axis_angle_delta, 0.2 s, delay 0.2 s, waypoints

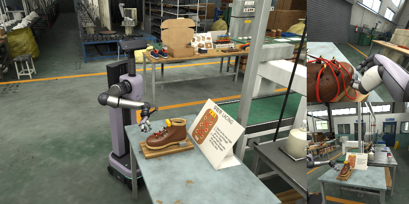R 534 -312 117, 66 -11 -75, 6 -98 20, 4, tips 15 28 90, 15 52 91, 6 37 62, -8 34 55. Base. Camera 1423 -1220 968, -61 66 -44, 74 68 -1

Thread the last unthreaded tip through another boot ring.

position: 0.2 -0.1 -0.5; rotation: -0.16 0.38 -0.91 0.2; gripper: 0.5; thumb: -0.1 0.0 0.0; index: 0.0 0.0 0.0; middle: 0.0 0.0 0.0; ring: 0.0 0.0 0.0
base: 0.0 0.0 0.0
